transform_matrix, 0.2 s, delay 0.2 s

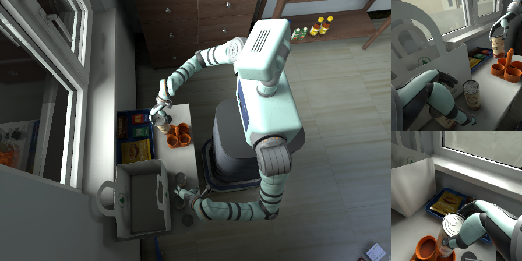R 457 -92 171, -18 49 -85, 98 0 -21, 45, tips 13 10 105, 18 67 105, 3 68 105. L 359 248 165, -14 -47 -87, -96 27 1, 74, tips 13 4 104, 18 -83 105, 3 -83 105. Base. Camera 341 417 1277, -5 -37 -93, -99 13 0
right matrix: 0.102 0.978 -0.183 0.457 0.871 0.001 0.491 -0.092 0.481 -0.209 -0.852 0.171; gripper: 0.045; thumb: 0.013 0.010 0.105; index: 0.018 0.067 0.105; middle: 0.003 0.068 0.105
left matrix: -0.226 -0.963 -0.143 0.359 -0.843 0.267 -0.468 0.248 0.489 0.015 -0.872 0.165; gripper: 0.074; thumb: 0.013 0.004 0.104; index: 0.018 -0.083 0.105; middle: 0.003 -0.083 0.105
base: 0.000 0.000 0.000

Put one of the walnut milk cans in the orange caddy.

right matrix: 0.131 0.964 -0.233 0.439 0.863 0.005 0.506 -0.111 0.488 -0.268 -0.831 0.157; gripper: 0.031; thumb: 0.015 0.042 0.096; index: 0.017 0.045 0.100; middle: 0.003 0.055 0.102
left matrix: -0.226 -0.963 -0.143 0.359 -0.842 0.267 -0.468 0.248 0.489 0.014 -0.872 0.165; middle: 0.003 -0.082 0.105
